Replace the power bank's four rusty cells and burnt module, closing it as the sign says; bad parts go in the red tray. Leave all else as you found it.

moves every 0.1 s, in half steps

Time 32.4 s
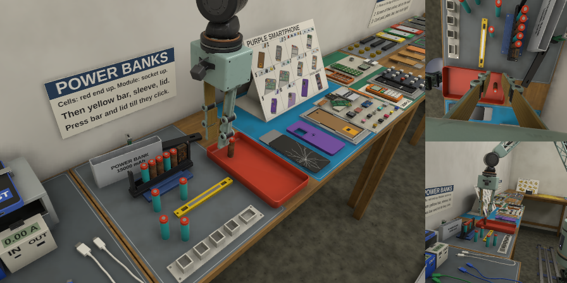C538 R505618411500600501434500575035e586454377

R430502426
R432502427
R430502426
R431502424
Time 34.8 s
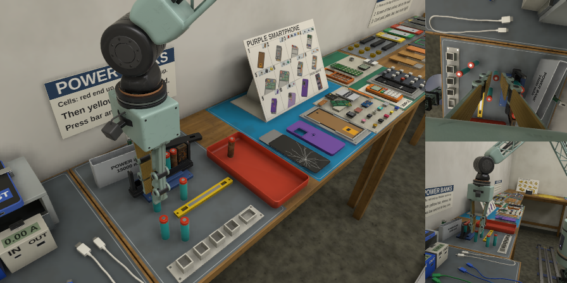C538 R471628374500600500434500575022e562470358

hold
hold
hold
hold
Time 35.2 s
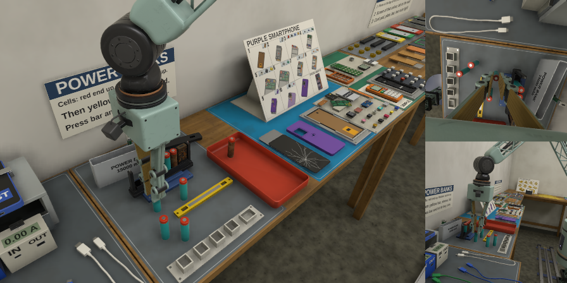C538 R471628374500600500434500575016e562470358

hold
hold
hold
R500480500
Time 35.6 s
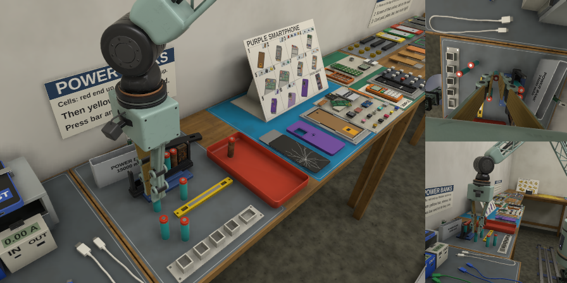C538 R471628374500600500434500575015e562470358

R498456500
R498430501
R494420507
R482418520
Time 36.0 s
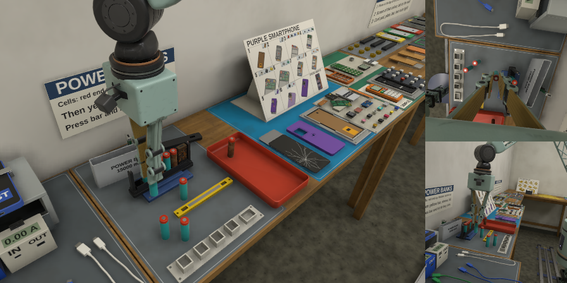C538 R470612375499600500434499575015e568465357

R466426535
R453452548
R450472551
R460492541
